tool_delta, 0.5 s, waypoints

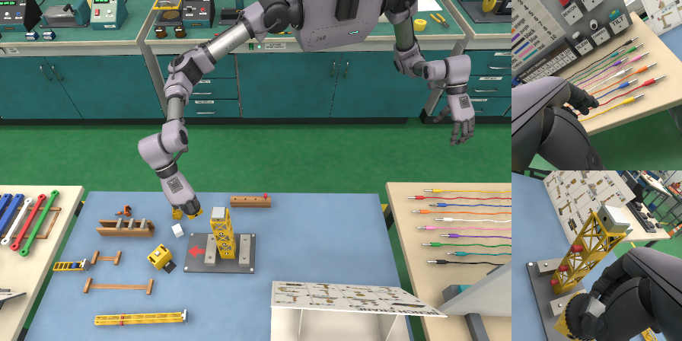R -244 850 537, -2 100 7, 58 6 -81, 18, tips 15 29 124, 22 63 125, 5 63 125, -12 42 56, -28 39 51. L 660 833 816, 0 100 0, -24 0 97, 96, tips 15 12 123, 26 -105 124, 5 -106 125, -16 -106 122, -40 -102 103. Base. Camera 1802, -3 79 62, 100 4 0

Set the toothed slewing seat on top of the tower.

R501549378499499539485t502521493i499489497m500489496r500501499l500500500 L500500500t500500500m500500500 B500500500
